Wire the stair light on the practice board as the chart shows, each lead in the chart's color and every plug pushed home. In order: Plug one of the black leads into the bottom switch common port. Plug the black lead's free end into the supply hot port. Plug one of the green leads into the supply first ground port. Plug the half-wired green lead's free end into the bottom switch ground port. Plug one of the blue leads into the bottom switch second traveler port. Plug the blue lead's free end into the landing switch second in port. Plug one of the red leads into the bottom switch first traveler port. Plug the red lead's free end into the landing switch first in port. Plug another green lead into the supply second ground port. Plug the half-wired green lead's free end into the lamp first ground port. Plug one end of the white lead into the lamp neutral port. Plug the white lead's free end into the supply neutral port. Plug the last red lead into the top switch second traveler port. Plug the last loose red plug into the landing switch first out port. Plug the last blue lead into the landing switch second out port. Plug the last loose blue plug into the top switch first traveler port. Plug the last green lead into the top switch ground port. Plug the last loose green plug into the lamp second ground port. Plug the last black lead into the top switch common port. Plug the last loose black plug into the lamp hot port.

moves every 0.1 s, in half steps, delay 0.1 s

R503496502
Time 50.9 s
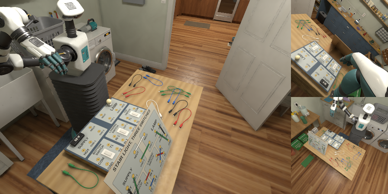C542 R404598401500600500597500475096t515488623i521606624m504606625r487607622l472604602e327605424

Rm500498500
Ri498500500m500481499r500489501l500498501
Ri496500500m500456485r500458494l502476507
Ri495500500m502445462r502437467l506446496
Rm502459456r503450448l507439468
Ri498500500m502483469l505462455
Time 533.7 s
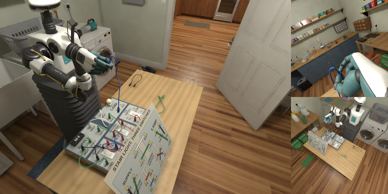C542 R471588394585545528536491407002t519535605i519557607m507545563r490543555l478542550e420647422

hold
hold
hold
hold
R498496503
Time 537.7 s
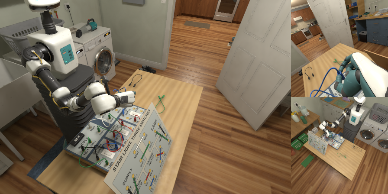C542 R481643408486560579598500518001t518535606i519557608m507545563r490543555l478542550e405654404

R512582472488500499500
R509580480491500499500
R506578485494502498500
R504570491494502498500
R503562495
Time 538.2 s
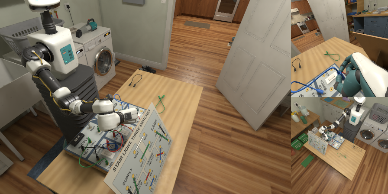C542 R484666400486566573598500518001t518535606i518557608m507545563r490543555l478542550e404656405

R503552499t502516491i503485489
R499544502t501511495i502488493m500500499
R499534504t501508497i502491495
R498524506
R498514506i501491494
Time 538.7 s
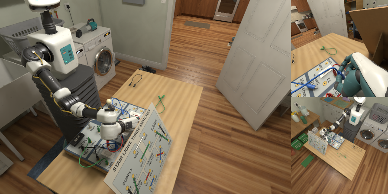C542 R485681399487568572598500518001t518535606i519557608m507545562r490543555l478542550e404658406

R498508506t501508496
R499502504
hold
hold
hold
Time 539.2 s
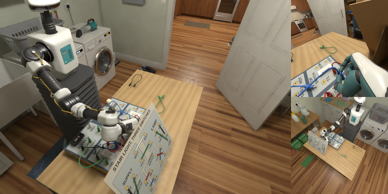C542 R485683400487568572598500518001t518535606i518557608m507545562r490543555l478542550e404659407

hold
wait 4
R496514509498500499500
R493532514498500496500
R494534513
R498522506
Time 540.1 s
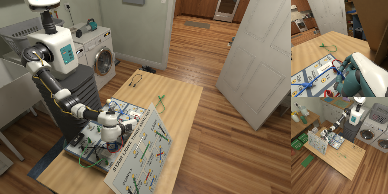C542 R484688401488569572598498518001t518535606i518557608m507545562r490543555l478542550e402661408

R499510504
hold
hold
hold
hold
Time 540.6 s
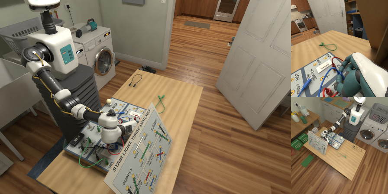C542 R484691401488569572598498518001t518535606i518557608m507545562r490543555l478542550e402662408

hold
hold
Rt501509496i502492496m500500501
Rt501508496
R499500504
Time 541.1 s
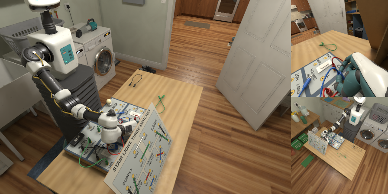C542 R484691401488569572598498518001t518535606i519557608m507545562r490543555l478542550e402662408

R499502504t501507497i501493496
R498502503
R499500502
R499500502
hold
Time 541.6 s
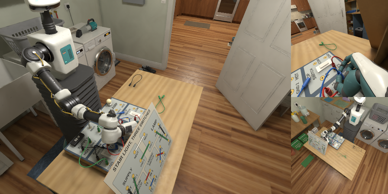C542 R484692401488569572598498518001t518535606i519557608m507545563r490543555l478542550e402662409

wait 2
R500496500498500499500
R501494496497500501500
R501494496496500499500
R501496496496500499500
R499498494496500499500
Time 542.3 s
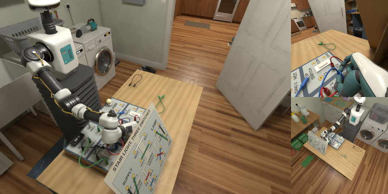C542 R485692400488570570598498518001t518535606i519557608m507545563r490543555l478542550e403661408

R501498496496500499500
R499498497
hold
hold
R499500502
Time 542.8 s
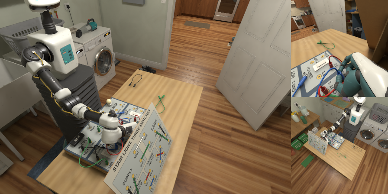C542 R485692399488572568598499518001t518535606i519557608m507545563r490543555l478542550e403660408

hold
R498500503
Rt501509496i501491495
Rt501510495i501490494
Rt501512494i502489493
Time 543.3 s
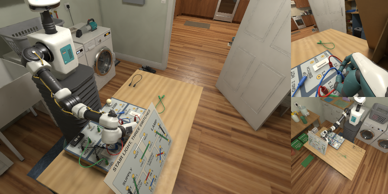C542 R485692399488572568598499518001t518535606i519557608m507545563r490543555l478542550e403660408

R499500502t501513493i502487492
Rt501514493i502486492
Rt501512494i498489493
Rt501513493i500487492
Rt502514493i503486491
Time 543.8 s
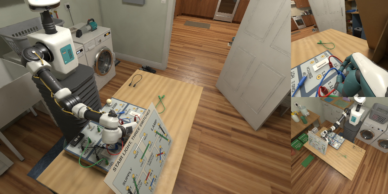C542 R485692399488572568598499518001t517536606i518558608m507545563r490543555l478542550e404660408

hold
hold
hold
hold
R498492506
R497486508501500503500
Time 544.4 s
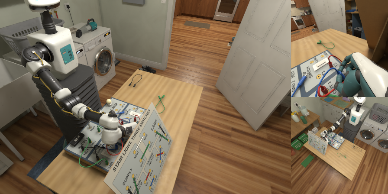C542 R485692399488572568598499518001t517536606i519557608m507545563r490543555l478542550e403660408

R495488511504500508500t502512494i501487493
R494494515507502512500t502508496i501491495
R495498514506502509500t502506498i498493496
hold
hold
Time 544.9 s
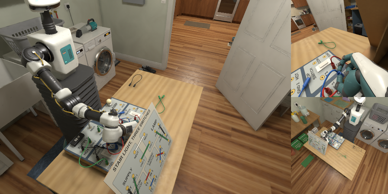C542 R484691401484569571598505517001t516536606i521557609m507545563r490543555l478542550e404660409

Rt501506497
hold
hold
R498492506501498496500
R499490509501498491500
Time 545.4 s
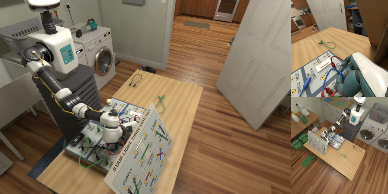C542 R484691401484568571598505517001t517535606i518558609m507545563r490543555l478542550e404660409

hold
hold
Rt499507497
hold
hold
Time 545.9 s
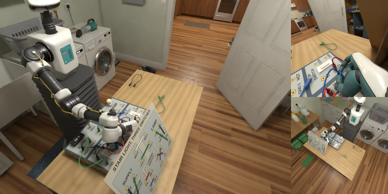C542 R484690402486568572598501518001t516535606i518558609m507545563r490543555l478542550e403661409

R499498504
hold
R498502506
R499504504
R501504503t503506498
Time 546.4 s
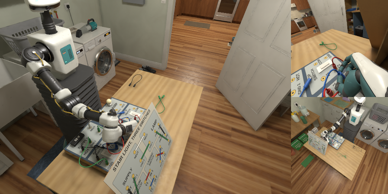C542 R484691402486568572598501518001t515535606i518558609m507545563r490543555l478542550e403662409

hold
hold
R498498503
hold
hold
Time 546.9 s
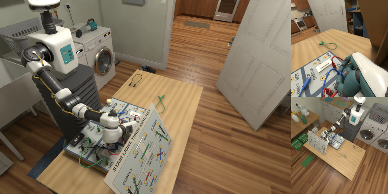C542 R484692402486568572598501518001t516535606i518558609m507545563r490543555l478542550e403661409

R499496502
R498496499498500499500
R499494494496500499500
R500494493496500499500
R500496493496500499500
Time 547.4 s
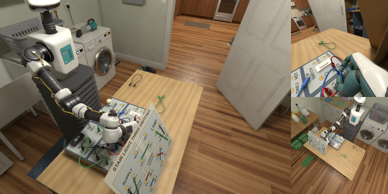C542 R484692401486570570598501518001t516535606i518558609m507545563r490543555l478542550e403661409

R500498493496500499500
R500498493496500499500
R501498496
Rt501508496
R499500502t502509496i502491495
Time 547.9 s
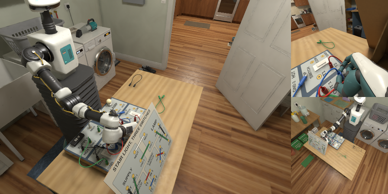C542 R485692399487572568598501518002t517535606i519558609m507545563r490543555l478542550e404659408

Rt502511495i502489494
Rt502512494i502488493
Rt502513493i502487492
Rt502519489i503482488r500500501l501500501
R498498503i503482487
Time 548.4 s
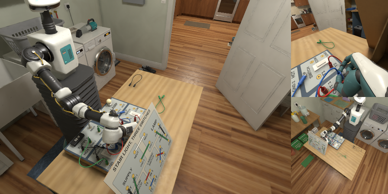C542 R485692399487572568598501518001t518535606i518557609m507545563r490543555l478542550e404659408

R498496503t502518490i504483489
Rt502513493i503487492m500500499r499500499l500500499
Rt501509496i502491495
hold
hold
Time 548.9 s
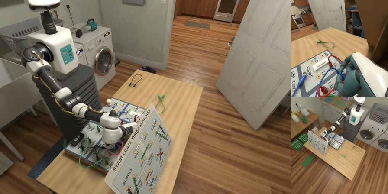C542 R485692399487572568598501518001t517535606i519557609m507545562r490543555l478542550e404659408

R499492509503500499500i501490494
R498490513506500499500
R495492518506500499500
R495494521506500499500
R497496515506500499500
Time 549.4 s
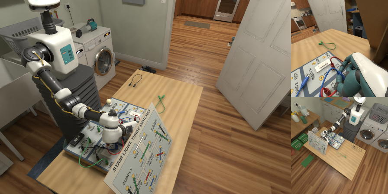C542 R484691401487570571598500518001t517535606i518557609m507545562r490543555l478542550e403661408

hold
hold
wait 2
R498498503
Rt502508496i502491495m500500501l500500501
R499502504i502492495
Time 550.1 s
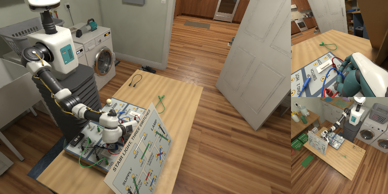C542 R484691402487568572598500518001t517535606i518557609m507545562r490543555l478542550e403662409

R499504504t501508496
R498504503
R499502502t501507497i501492496
hold
Rt501508496
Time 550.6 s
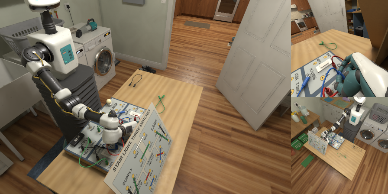C542 R484693402487568572598500518001t518535606i519557609m507545563r489543555l477542551e403662409

Rt500507497
hold
Rt501508496i502491495
Rt501510495i502490494
Rt501511495
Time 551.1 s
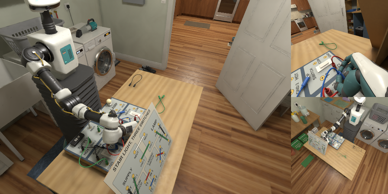C542 R484693402487568572598500518001t518535606i519557609m507545563r489543555l477542551e403661409

Rt501509496i501491495
Rt501510495i501490494
Rt501509496i501491495
Rt500507497i500493496l501500500
hold
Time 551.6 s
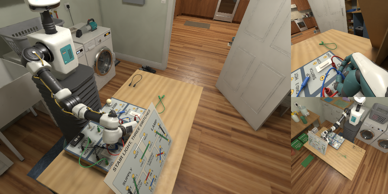C542 R484693402487568572598500518001t518535606i519557608m507545563r489543555l477542551e403661409

R498496499497500501500
R499496497t501508496i502492495
R499496494496500499500
R500498493496500499500t501507497i502492496
R501498491494500498500i501492496
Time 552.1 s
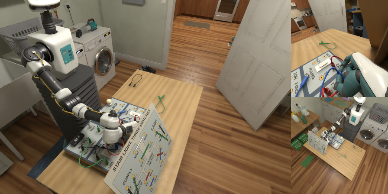C542 R485692401487570570598500518001t518535606i519558608m507545563r489543555l478542551e403661409

R500498493494500498500t500509496i501491495
R499498494t500511495i501489494
Rt501512494i502488493
Rt501514493i503487492
Rt501515492i503485491
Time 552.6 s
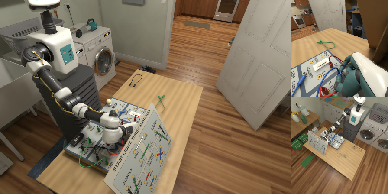C542 R485693399487572568598500519002t518535607i518558609m507545563r489543555l478542551e404660408

Rt501516491
R497502498t502521487i505480486
R496508495
R496512495t502521486
R495516497
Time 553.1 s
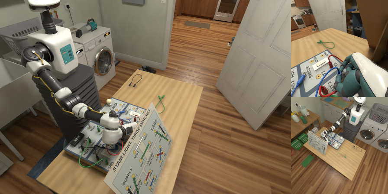C542 R485693399488572568598499519002t519535607i518558609m507545563r489543555l478542551e404659408

R497514498
R496518499
R494520501
R493522500
R493522500
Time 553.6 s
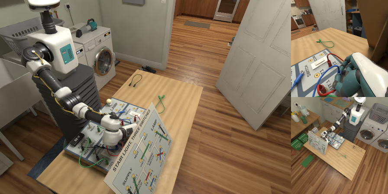C542 R485695398488572568598499519001t522536606i518558608m507545563r489543555l478542551e405658408

hold
hold
hold
hold
hold
hold
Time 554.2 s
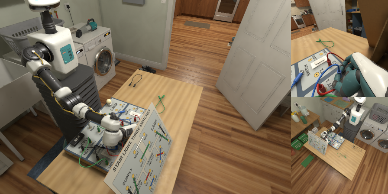C542 R485696398488572568598499519001t523536605i518558608m507545563r489543555l478542551e405658408

hold
hold
R492518502
R491522503
R491526503
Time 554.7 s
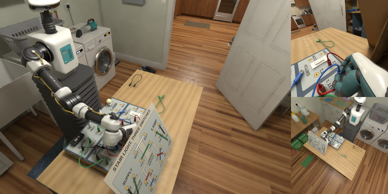C542 R485696399489573568598498518001t523536605i518558608m507545563r489543555l478542551e405658408

R491528503
R490526500
R490524500
hold
hold
R490510500t496517491i504481488m500500501r500500501
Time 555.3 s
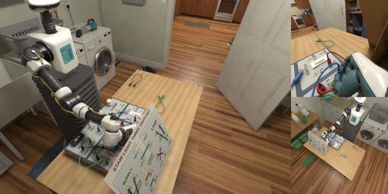C542 R485697399489573568598498519000t524537604i518558608m507545563r489543555l478542551e405658408

R490500500t495508496i502490494m500499505r500498504l500499501
R492500502t496497502i500500498m500499506r501497508l501497505
R493500503t495493503i499504499m500498508r500498505l501497508
R493494503t495493503i500504499
R493488503t495495500i499504500m500499504r500500502l500500504
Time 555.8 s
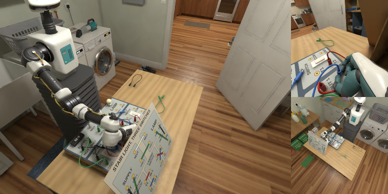C542 R484697398488572568598500518004t520533607i518562608m507543571r490540562l479539557e404660408

R495484504t497497499i500502500l500500503
R496482502t498498499i500499500m499501502r500500502l500500501
R496486502i500499500r500500502
Rr500500502
hold
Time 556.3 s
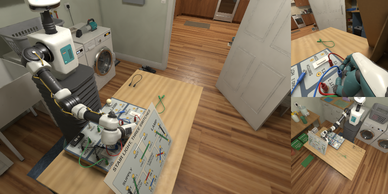C542 R484694398487572568598500518010t516529606i518564608m506543574r490540565l478539560e403661408

Rt500500501
hold
R502498504t500501500i500499500
R505498506t501501500
R505496506
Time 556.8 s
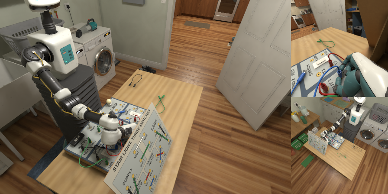C542 R484694399487572568598500518009t516530607i518564608m506544574r490540566l478539560e403661408

Rt501501500
R501496503t500501499
hold
hold
hold
Rt500504500i500495500
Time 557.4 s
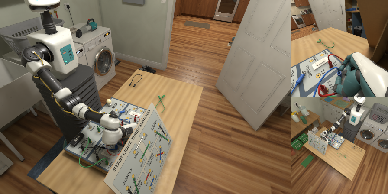C542 R485694399487572568598500518007t517531606i518563608m506544574r490540566l478539560e404660408

R496496502i501495500
Ri501495500
Rt500502500i501494499
Rt500501498i500495497
Rt501510494i502488493m500500497r500500498l501501498
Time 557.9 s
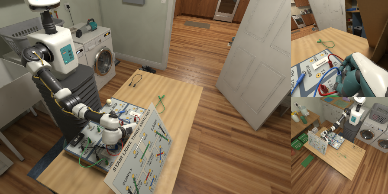C542 R485694399487572568598500518002t517534606i518559609m506544574r490540566l478539560e404660408

Rt502518489i504482487r500500497
Rt503520489i505480487m500500497l501500497
R498498503m500500497r500500497l501500497
R498502503m500500497r500500497
R498508503t503520488i505479486m500500497r500500497l500500498
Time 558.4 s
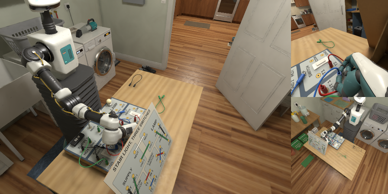C542 R485694399488572568598500518001t517535606i518558609m506544570r490540562l479540556e404660408

R498514503m500500497r500500497l500500498
R496520502
R496524502m500500497r500501497l500501498
R495526504
Rm500500497l500501498
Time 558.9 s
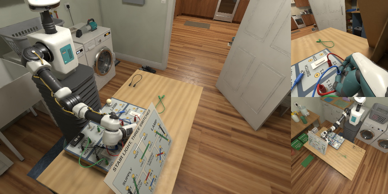C542 R485696399488572568598499518001t520534606i518558608m506544565r490541558l479540553e405659408

hold
Rm500501499r499501499l500501499
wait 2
Rr500502499
R494510505
R494514505
